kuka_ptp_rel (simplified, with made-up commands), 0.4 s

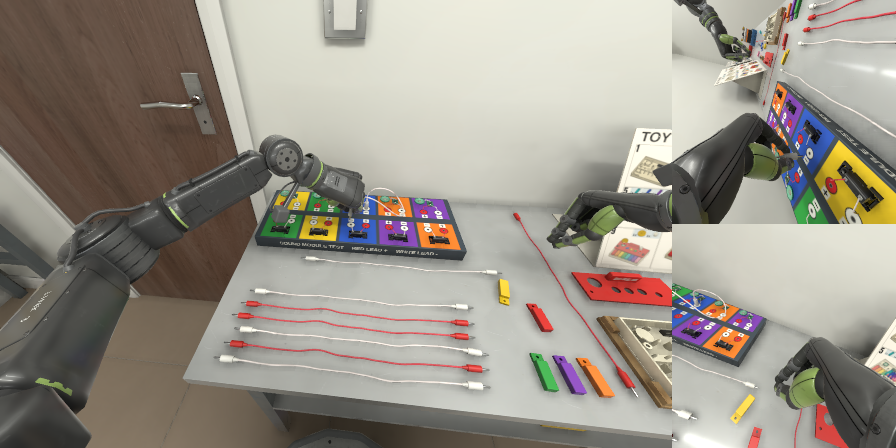R joints 73 84 -59 107 93 -62 31, 470 -363 135, 1 36 -93, 100 -3 0, 0, tips 14 37 123, 18 49 125, 6 44 68, -10 41 61, -22 40 55. L joints 76 30 -67 86 90 -57 -63, 581 21 86, 53 -13 -84, 20 98 -3, 0, tips 14 -38 125, 16 -59 126, 7 -44 64, -10 -42 57, -22 -41 52. Torso joints 241. Base. Head 6 42. Camera 105 7 467, 74 7 -67, 10 -100 0

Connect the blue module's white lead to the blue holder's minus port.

L: PTP_REL {A1 -0.61, A2 0.32, A3 0.13, A4 0.50, A5 -0.35, A6 0.84, A7 -0.26}
